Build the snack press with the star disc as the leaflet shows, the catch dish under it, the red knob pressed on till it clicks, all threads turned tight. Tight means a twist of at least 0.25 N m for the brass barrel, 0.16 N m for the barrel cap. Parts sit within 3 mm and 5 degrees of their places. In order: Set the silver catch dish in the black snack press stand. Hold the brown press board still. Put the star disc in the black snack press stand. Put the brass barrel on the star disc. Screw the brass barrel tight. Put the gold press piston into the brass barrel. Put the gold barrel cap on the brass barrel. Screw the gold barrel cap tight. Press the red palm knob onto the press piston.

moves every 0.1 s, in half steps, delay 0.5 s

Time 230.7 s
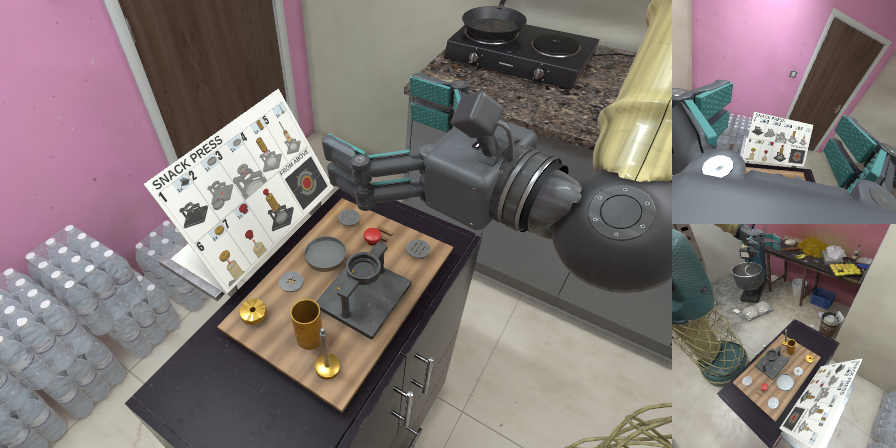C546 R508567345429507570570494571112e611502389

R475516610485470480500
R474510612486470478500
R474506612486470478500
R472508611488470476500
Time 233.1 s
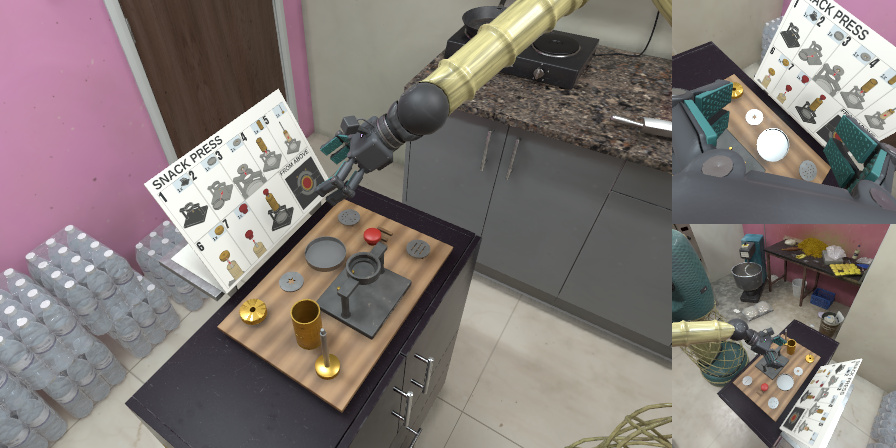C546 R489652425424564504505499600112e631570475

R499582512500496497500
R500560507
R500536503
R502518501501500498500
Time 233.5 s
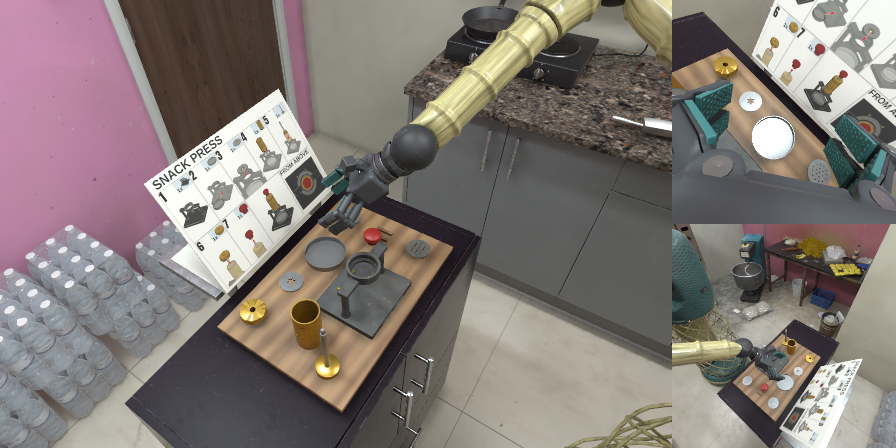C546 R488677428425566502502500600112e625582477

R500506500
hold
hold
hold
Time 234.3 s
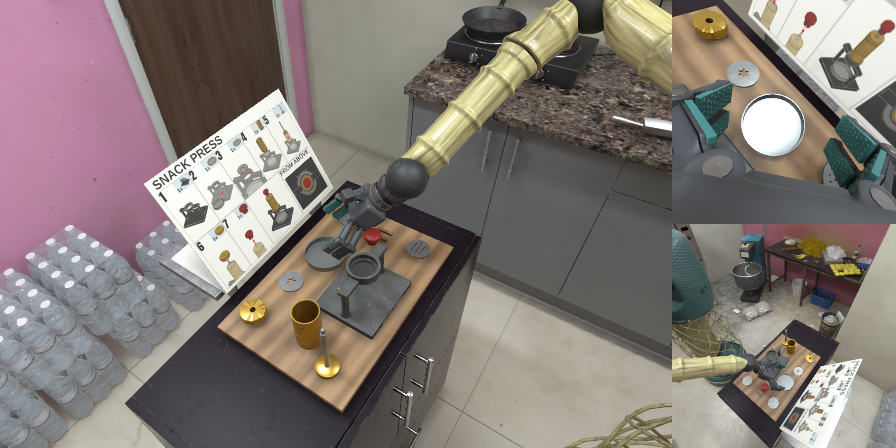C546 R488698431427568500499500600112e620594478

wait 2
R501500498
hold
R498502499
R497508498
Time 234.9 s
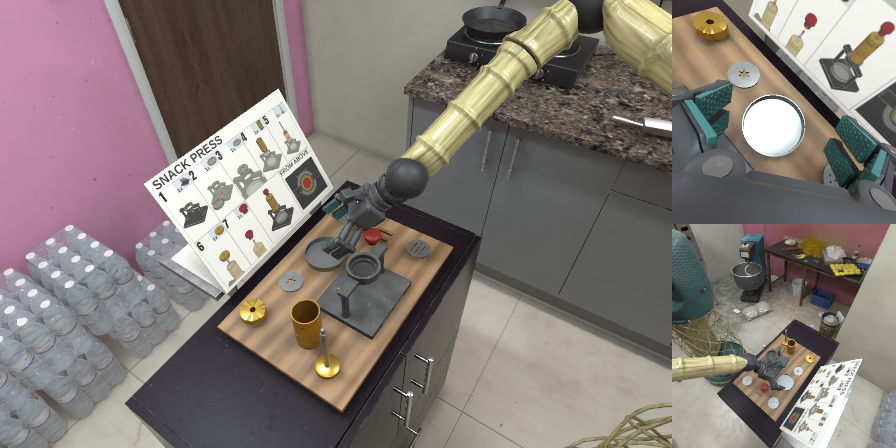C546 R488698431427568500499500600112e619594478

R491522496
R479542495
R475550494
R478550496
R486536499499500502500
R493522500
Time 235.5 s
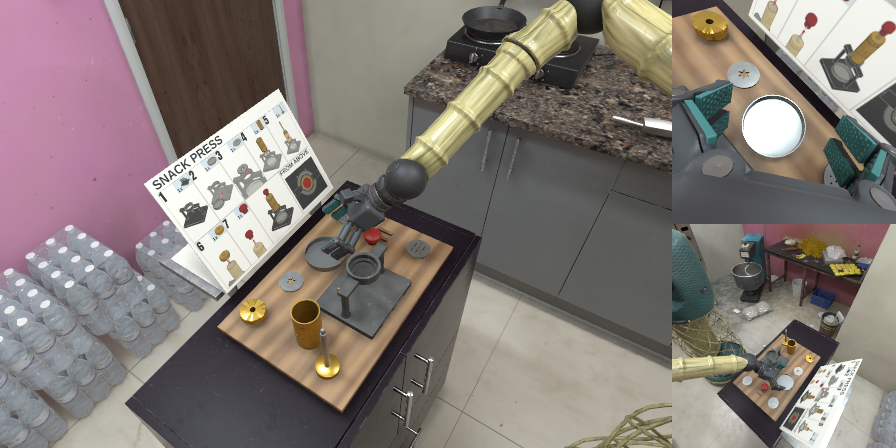C546 R487699431427568500499500600112e619594478

R496510499
hold
hold
hold
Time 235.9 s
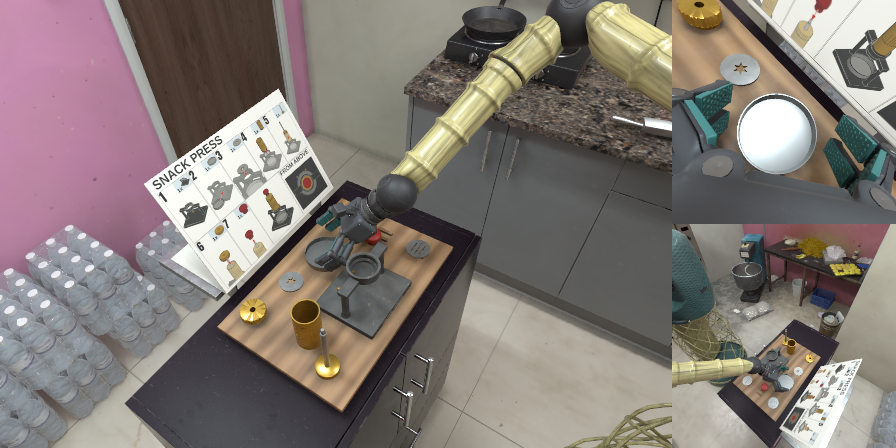C546 R482709430427569500499500600112e612601476

R501498498500500500472
hold
hold
hold
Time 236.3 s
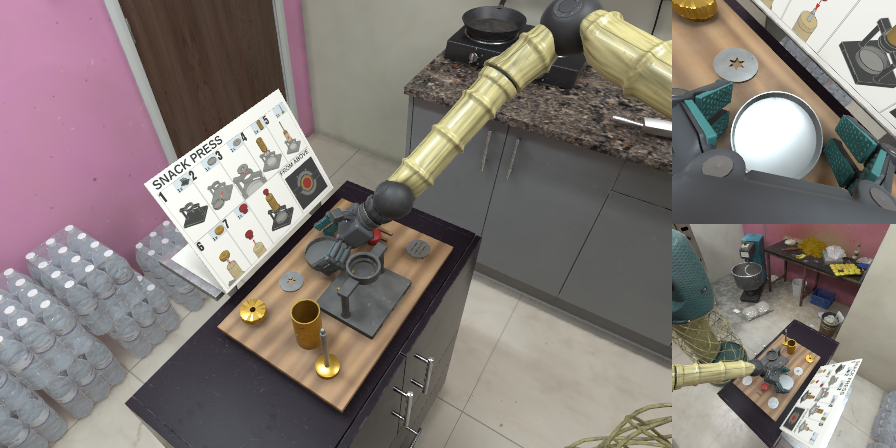C546 R481712430427568499499500600112e611604476

hold
hold
hold
hold
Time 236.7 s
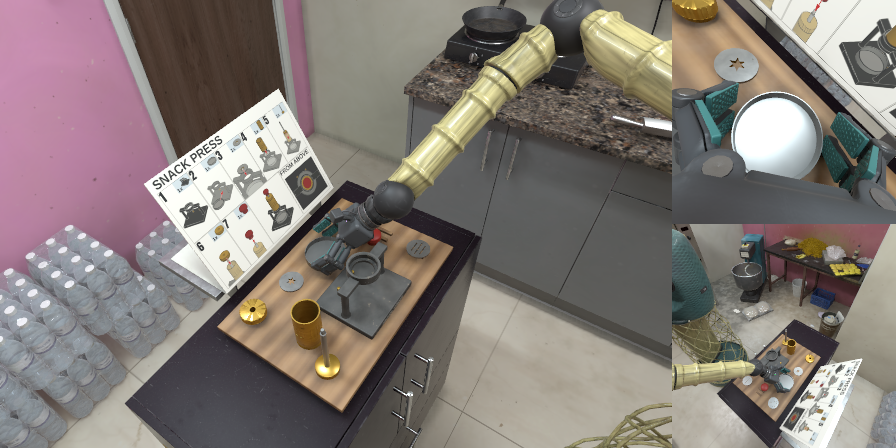C546 R481712430427568499499500600099e611604476

R500498500
R500492500
R500478497
R500462497
R500444497
R501432498
R502420497501502498500
R506412492501504498500
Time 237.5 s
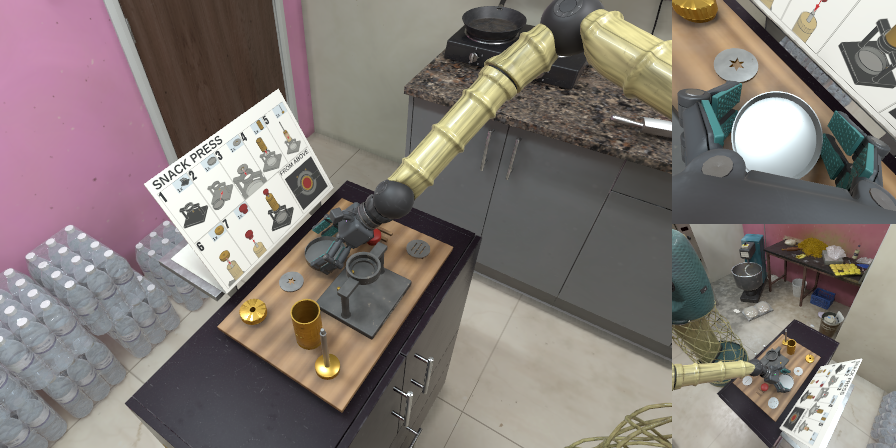C546 R481711430427568499499500600099e611603476

R509404487500506500500
R518402478500510500500
R534408463500516500500
R550420447501520498500
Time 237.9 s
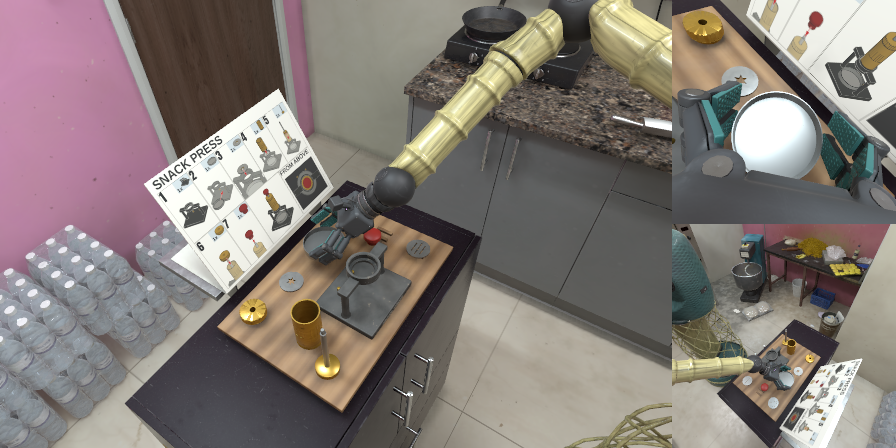C546 R481701430427568499499500600099e614595476

R563444432501524498500
R573468422498526499500
R578486418500526500500
R578496418500526500500
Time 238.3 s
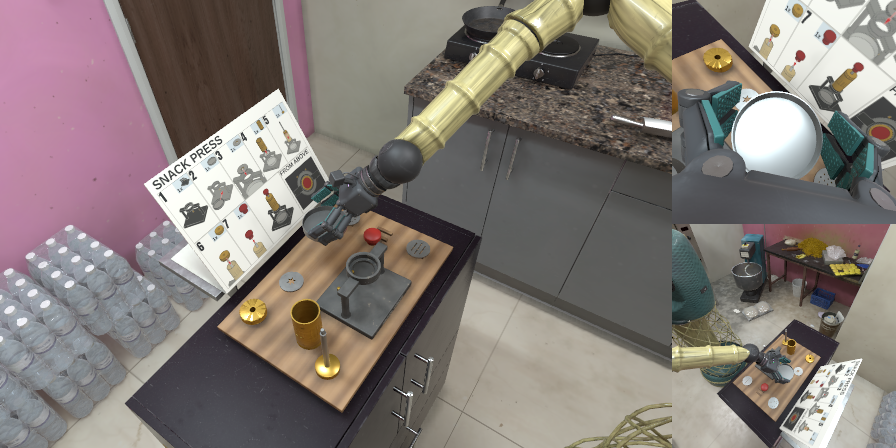C546 R484681428427568503504500600099e619582475

R580502417500526500500
R581506415501528498500
R576524419501528498500
R570546427501526498500
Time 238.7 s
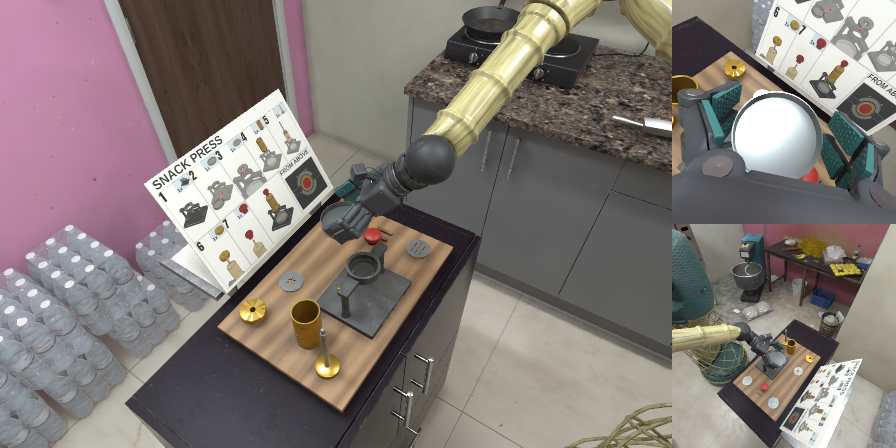C546 R497669414428568515520500598099e622577475

R550574447500522500500
R532596466500518500500
R515602486500512500500
R501592498500508500500
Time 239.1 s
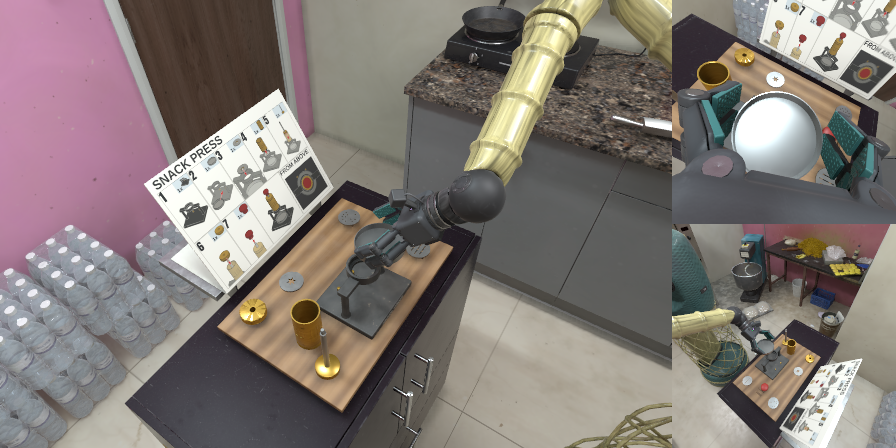C546 R514668397432568528539501592099e613575470

R498570503
R499548502498502499500
R500528500
R500512500
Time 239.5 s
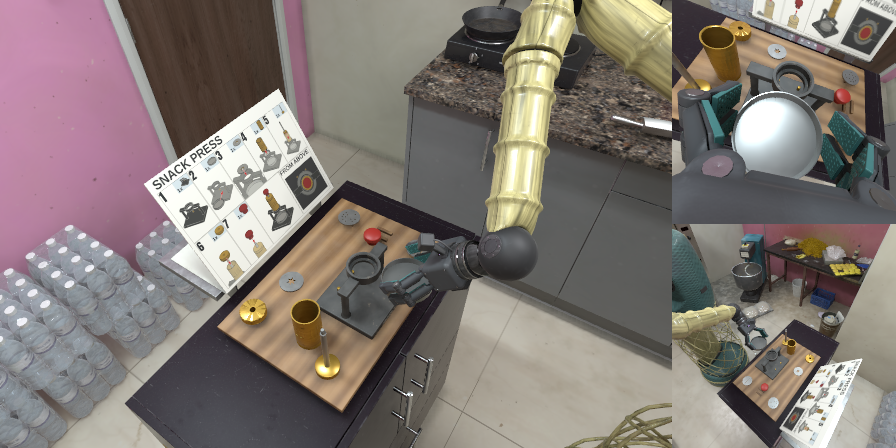C546 R525683386438568539554500584099e594581461

R500504500
hold
hold
hold
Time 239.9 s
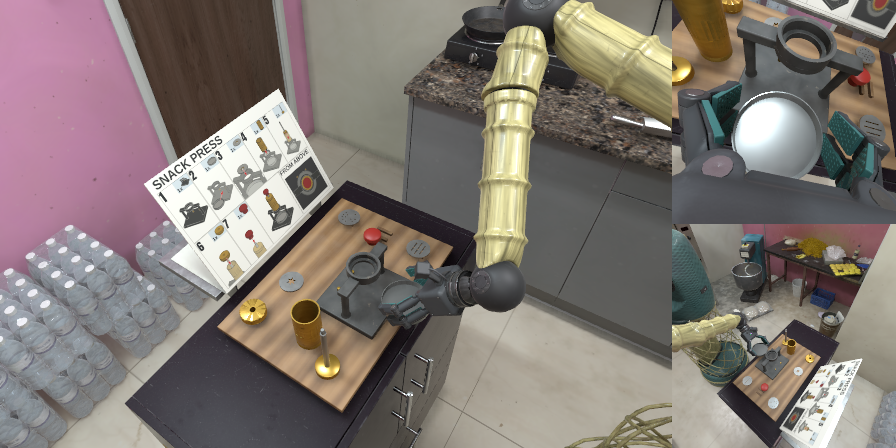C546 R525699386440569541557500582099e586591458

R496500502
R490504507
R477510518502500501500
R466514527
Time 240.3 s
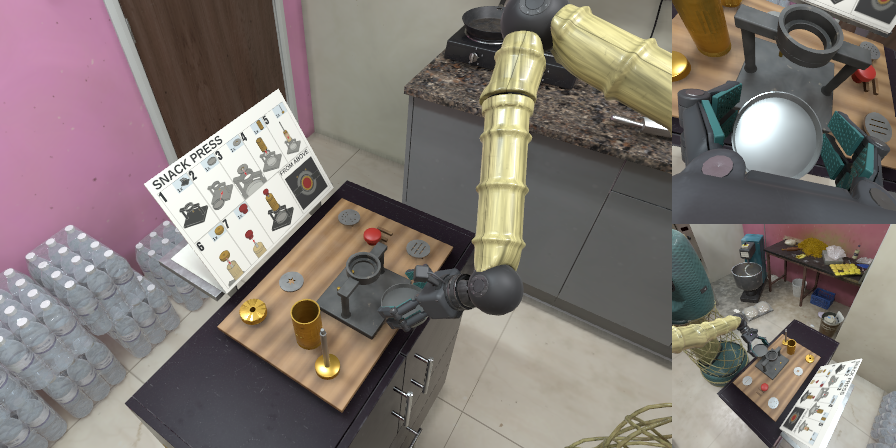C546 R525701386440569541557501582099e586593458

R458518531
R458518531
R467516525
R477512518502500501500
R486510509
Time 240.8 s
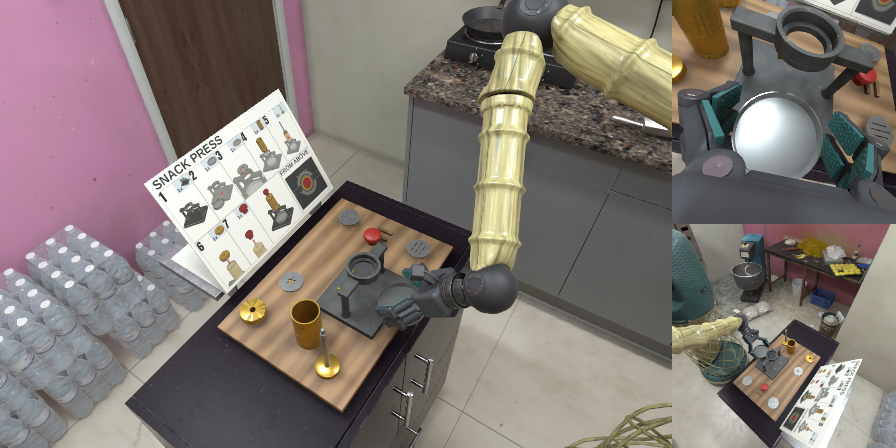C546 R522702388440568542557500582099e586593458

R492508504
hold
hold
hold
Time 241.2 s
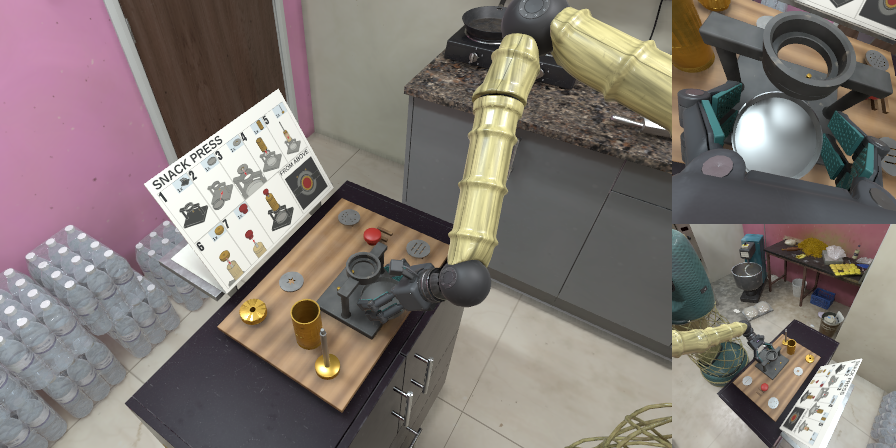C546 R514706395440568542557500582099e587595459

hold
R500500500500500500513
hold
hold
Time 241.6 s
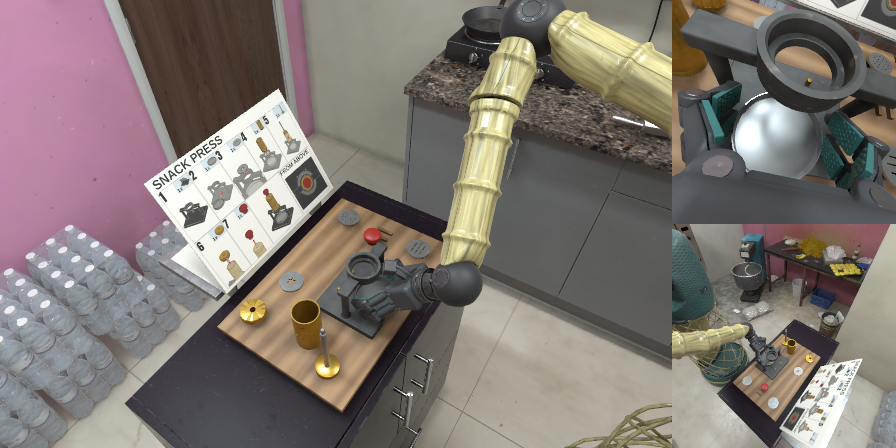C546 R512708396440568542557500582099e586596459

hold
hold
hold
R513494489
R528490478498500499484
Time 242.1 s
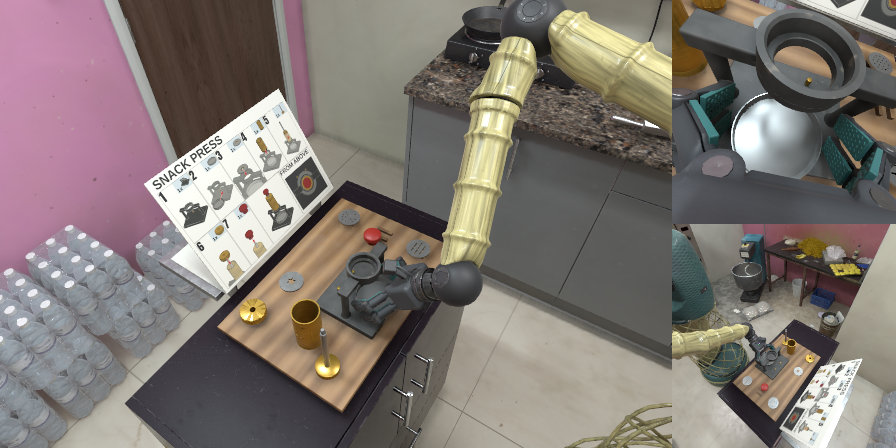C546 R512708397440568542557500582112e587596459

R541488470
R545490468500500500469
R538494471
R528498478500500500486
hold
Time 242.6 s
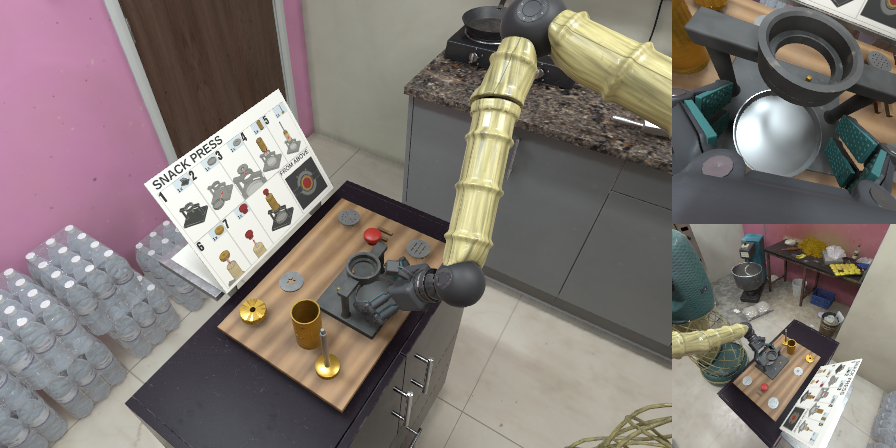C546 R514707395440568542557500582111e587596459

R497500500501502498496
R486500509
R478500514500500500500
R472500519
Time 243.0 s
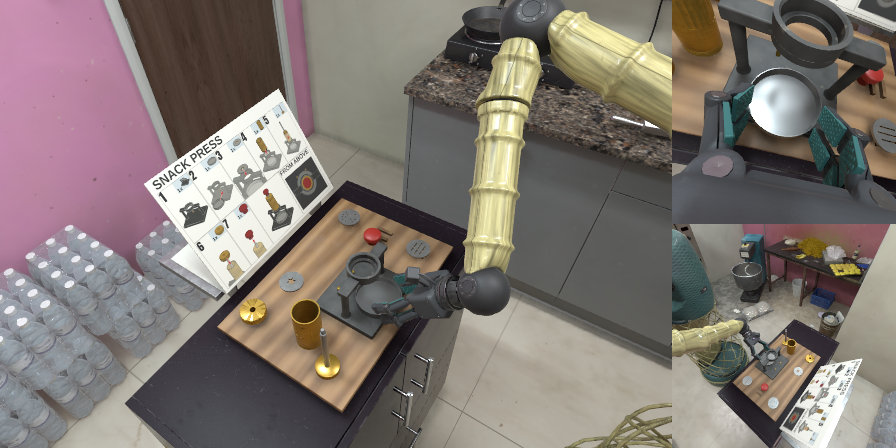C546 R522705389440568541557500582074e586596458

R469500522
R474500519
R482500512
R487500508
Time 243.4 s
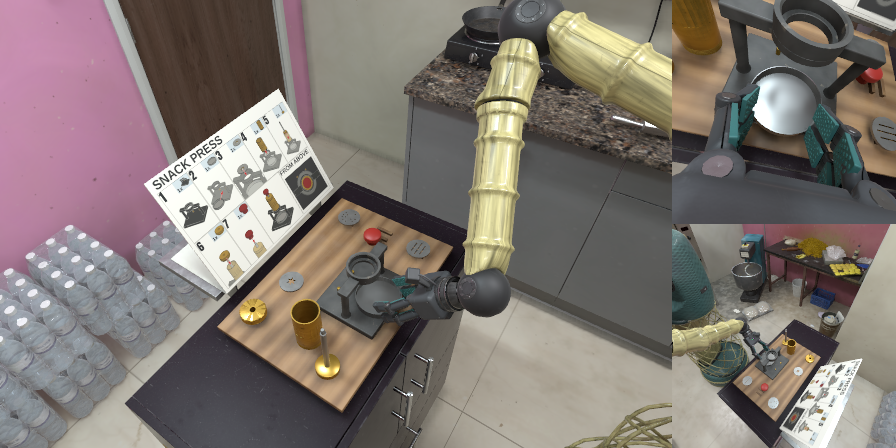C546 R521705390441568542558500582066e585596458

R491500506
R495500504
hold
hold
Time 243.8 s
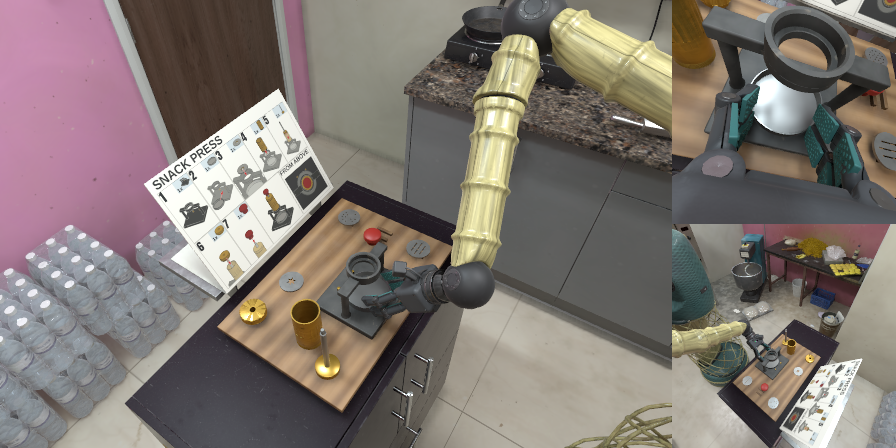C546 R516706394440568542557500582066e587595459

hold
R502500497
R507496493
R520486485
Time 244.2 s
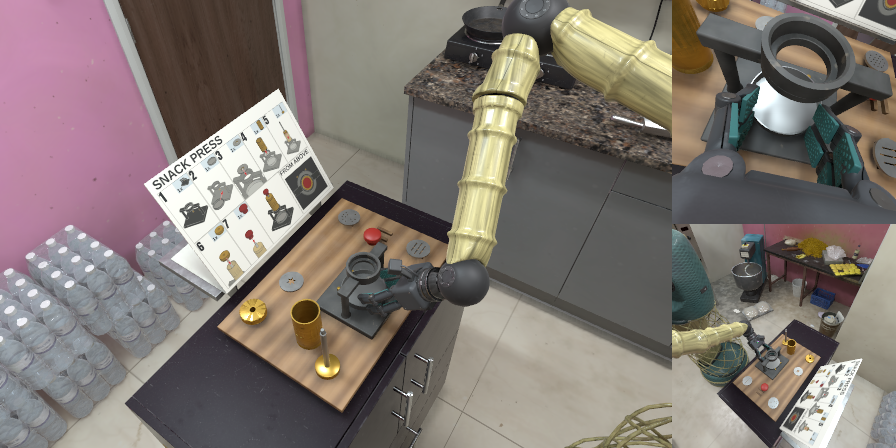C546 R514705395440568542557500582066e587595459

R530470479
R521444481500496493500
R505422486501492486503
R481406499500490483503
R462404512500488480500
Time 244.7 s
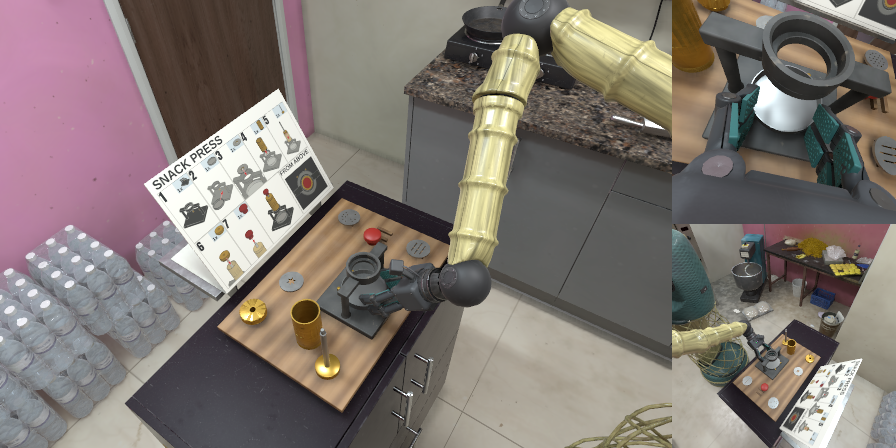C546 R515705394440568542557500582066e587595459

R442410522498484472500
R429428527496480465500
R413468531494474461500
R404508534493468458500
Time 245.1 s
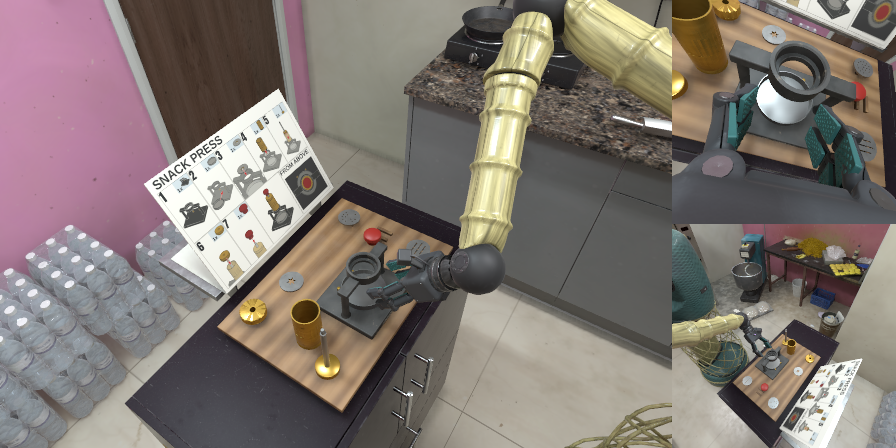C546 R518692391443572540554496584069e591587460

R406544536492466460500
R411562535490468466500
R417570534489468467500e444566482
R421570532488468469500e441578480
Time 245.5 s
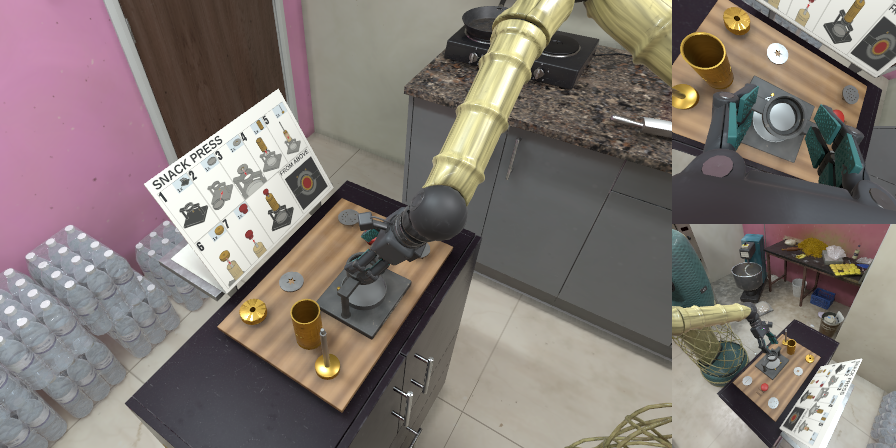C546 R505675396455584532541488591069e598571460

R423570531487470471500e438582473
R427566529489472475500e441586470
R442554522490476480500e451574469
R458540517491482486500
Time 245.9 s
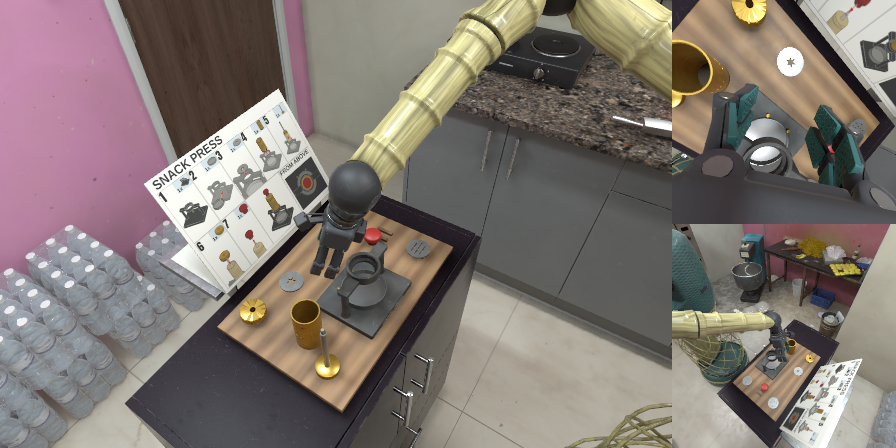C546 R485685403476595517514486598069e590574455

R476524510495490494500
R488512503500494497500
hold
R500500500500500500500
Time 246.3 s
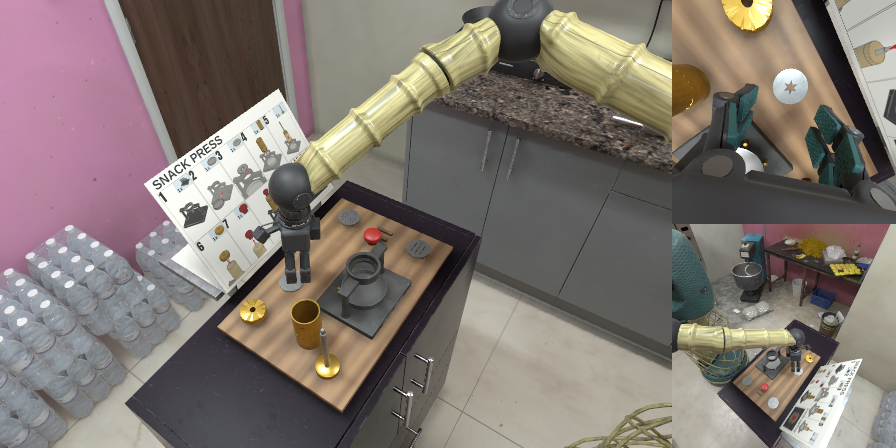C546 R469699410494600504490495599069e577591449

hold
hold
R501500498
hold
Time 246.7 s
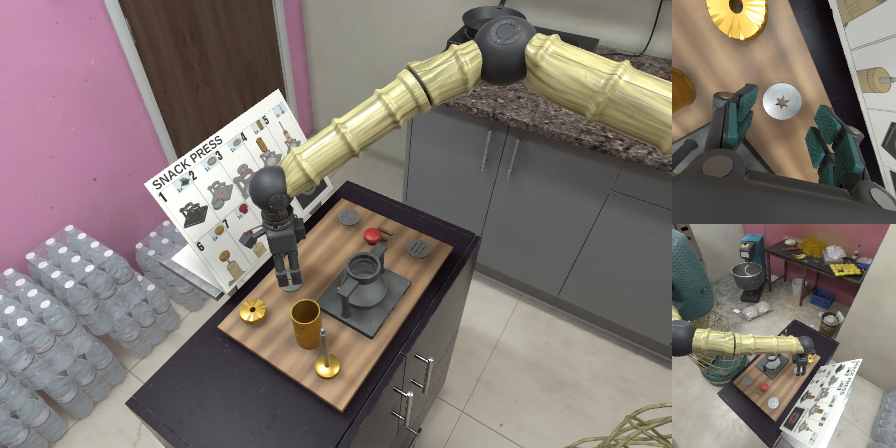C546 R464703412500600500482500598069e571600445

R501502498
R501506498
R501516498
R501532496
R501542496
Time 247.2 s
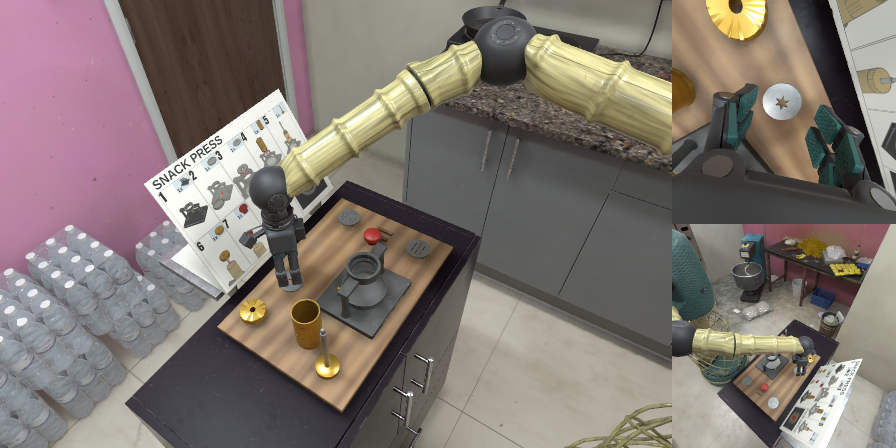C546 R464703412500600500483500598069e571600445

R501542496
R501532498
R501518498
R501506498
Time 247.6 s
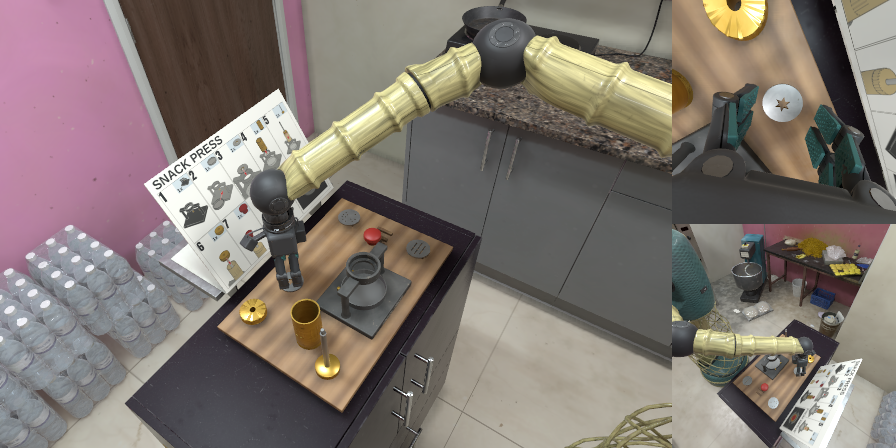C546 R464706412500600500483500598069e570601445

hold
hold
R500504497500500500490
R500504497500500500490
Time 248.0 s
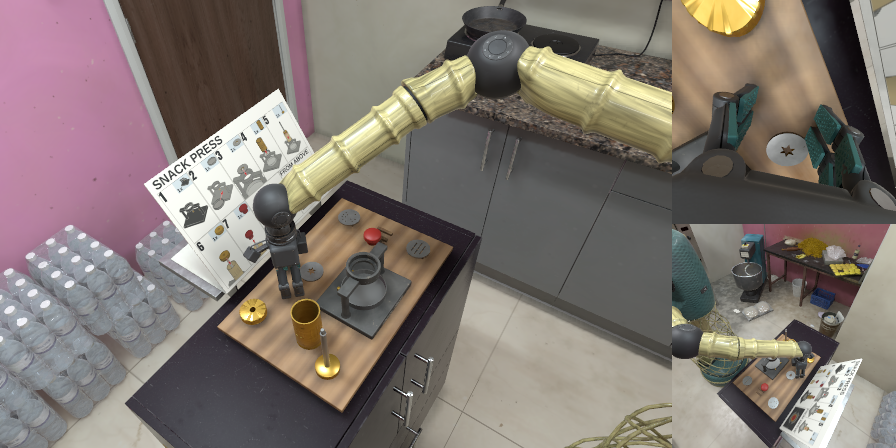C546 R464714411500600500483500598069e569606443

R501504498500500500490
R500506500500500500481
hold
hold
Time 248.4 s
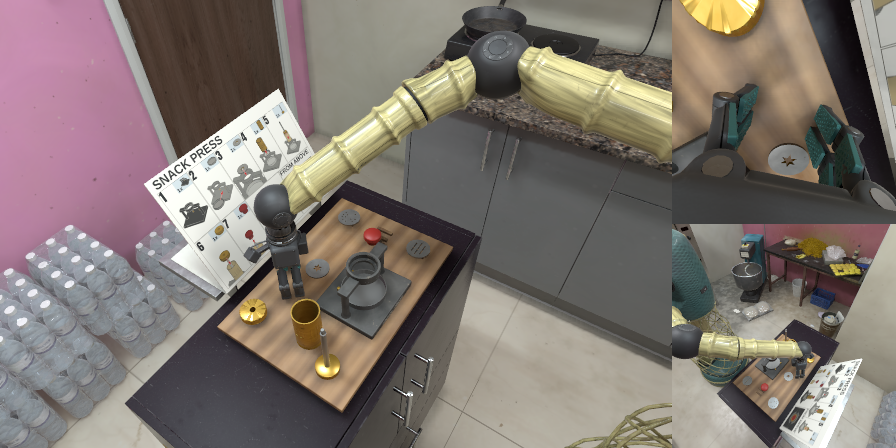C546 R464714411500600500483500599069e569606444

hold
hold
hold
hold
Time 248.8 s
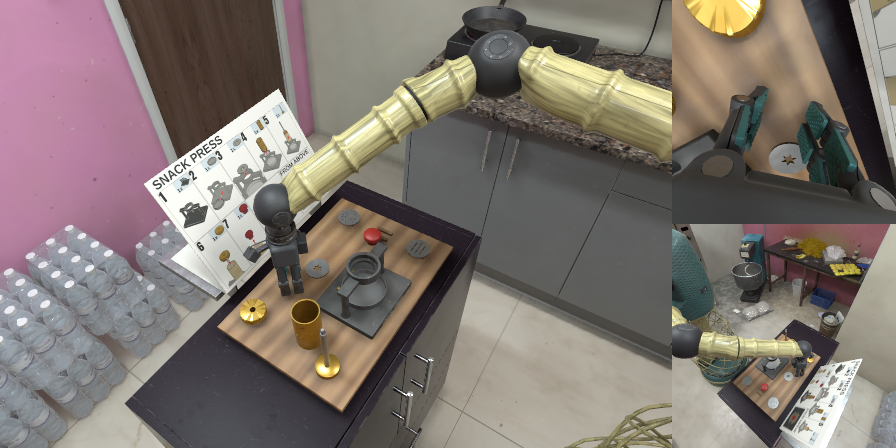C546 R464713411500600500483500599040e569606444

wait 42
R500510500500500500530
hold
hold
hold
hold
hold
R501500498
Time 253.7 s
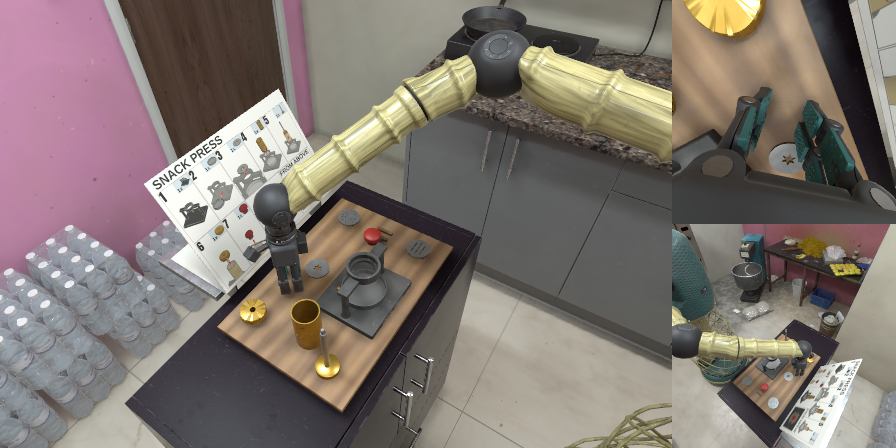C546 R464713411500600500483500599043e569606444

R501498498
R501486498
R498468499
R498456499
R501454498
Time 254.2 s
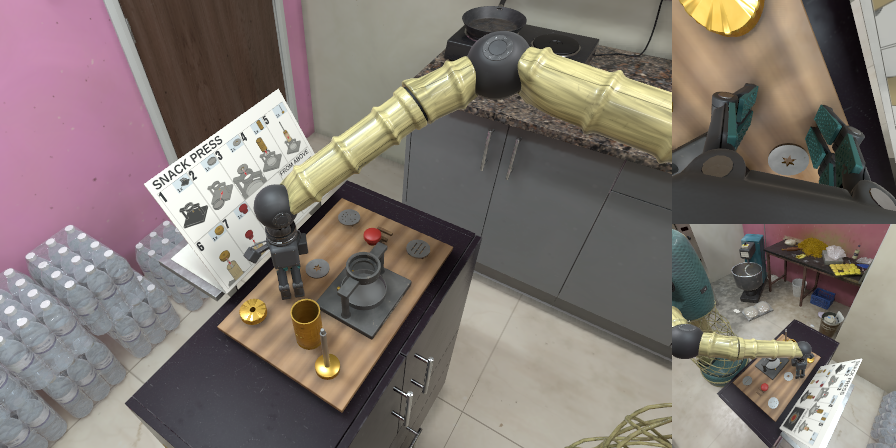C546 R464714411500600500483500599070e569606443

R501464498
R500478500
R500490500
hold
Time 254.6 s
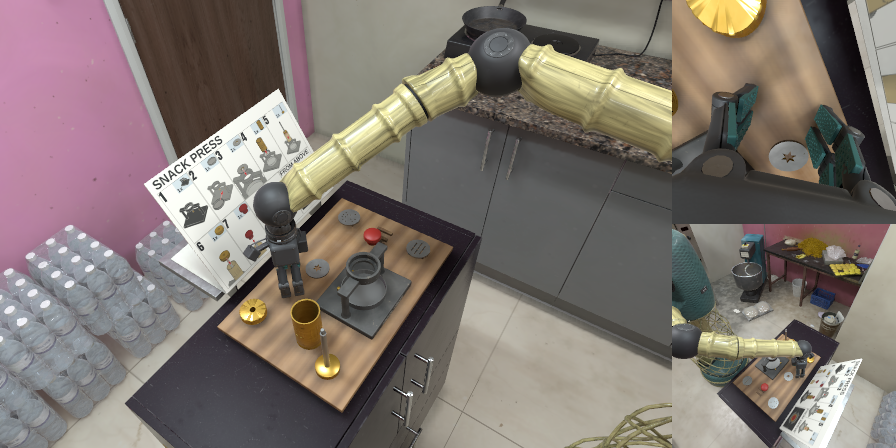C546 R464711411500600500483500599070e569604444

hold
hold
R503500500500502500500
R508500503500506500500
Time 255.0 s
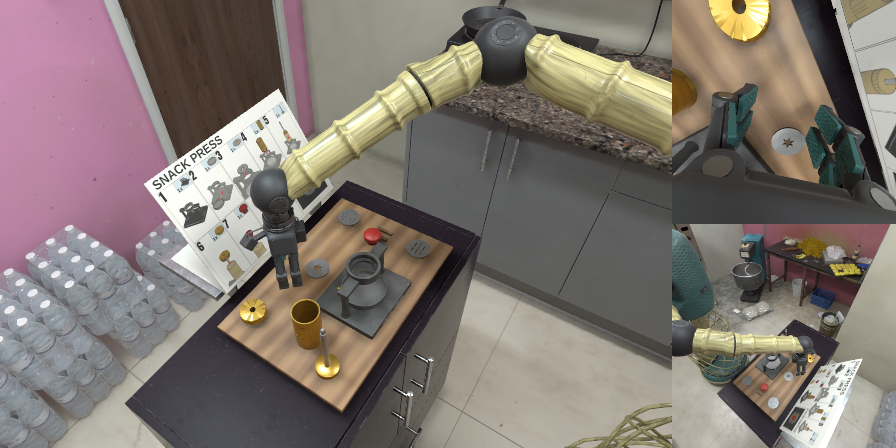C546 R464704411499600500483500599070e571600445

R519498511500512500500
R532498518500520500500
R545500527500526500500
R553498533500530500500
R549498531500528500500
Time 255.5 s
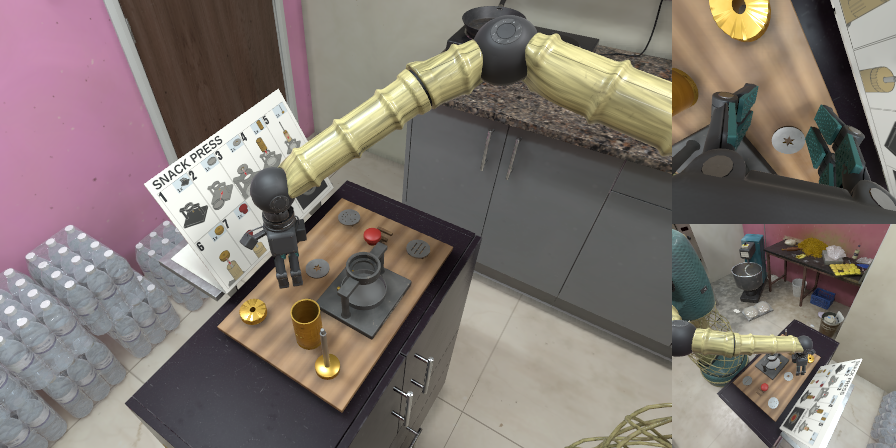C546 R465703411500600500484500599070e571600445

R541500522500524500500
R522498511500518500500
R508498503501512498500
hold
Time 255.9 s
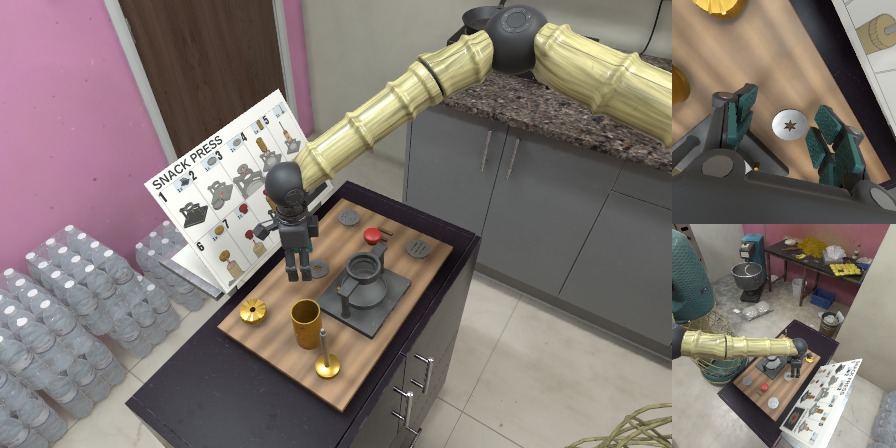C546 R472703416499600500500500600070e576598450

hold
R498504499
R498510499
R500526500
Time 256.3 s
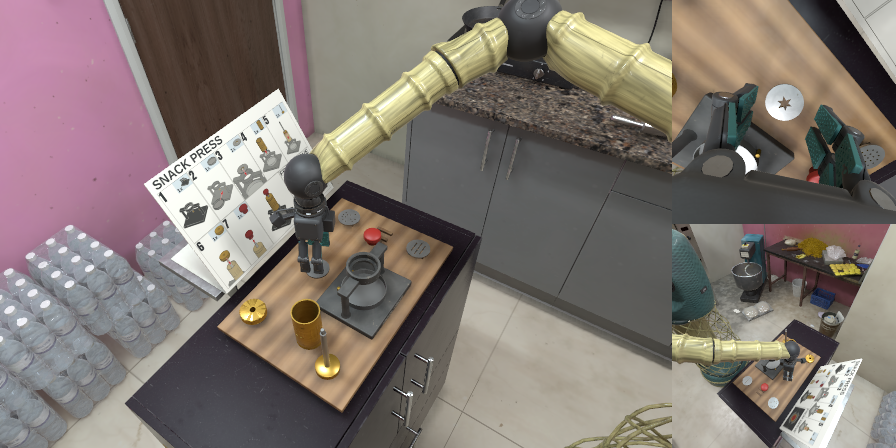C546 R479703420499600500516500599070e583595456

R500540500
R501544498
R498536499500500500500
R501524498
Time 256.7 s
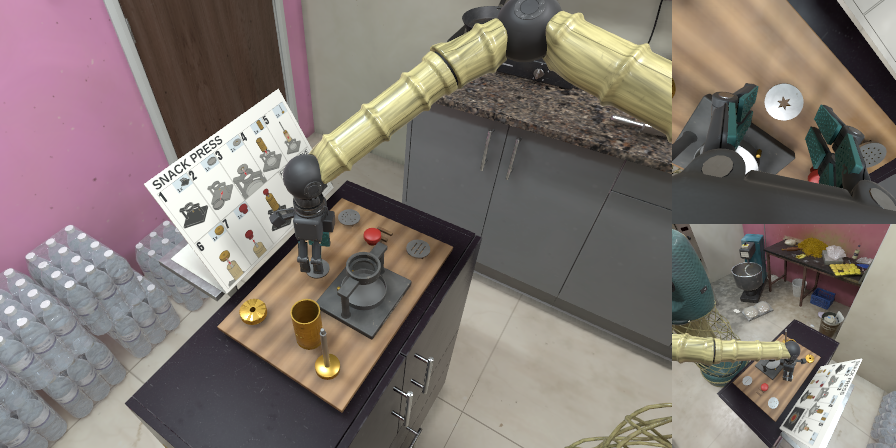C546 R479704420499600501518500598070e583595455

R501512498
R501504498
hold
R501504498500500500470
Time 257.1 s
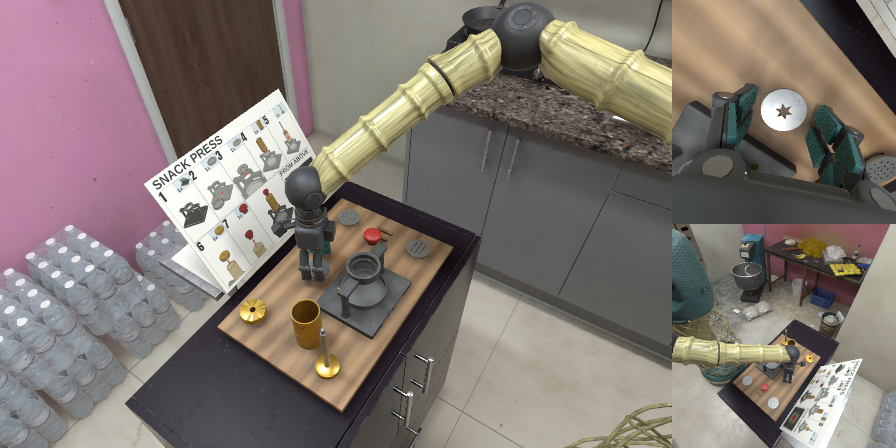C546 R479712420500600500517500598070e581598455

hold
hold
R500506500
hold
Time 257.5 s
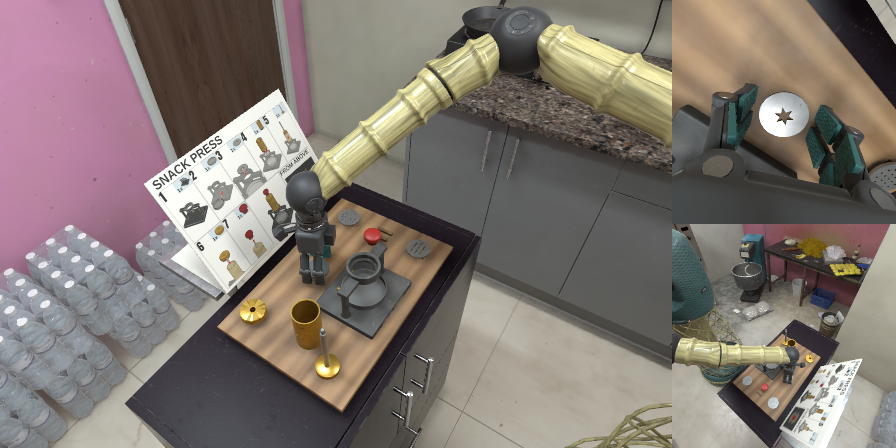C546 R479714420500600500518500598070e580600454

hold
hold
hold
R500504500
